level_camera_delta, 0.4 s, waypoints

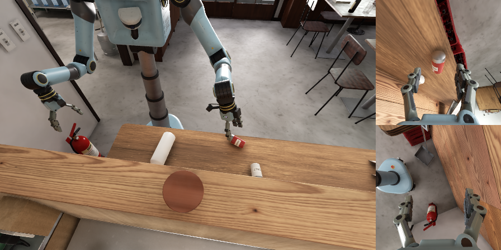R -585 659 528, 20 96 -20, -47 -8 -88, 104. L 205 654 460, 32 92 -22, 56 0 83, 76. Camera 1680, -1 79 61, 100 1 0

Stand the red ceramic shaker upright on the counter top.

R500500500 L504511498500500500499
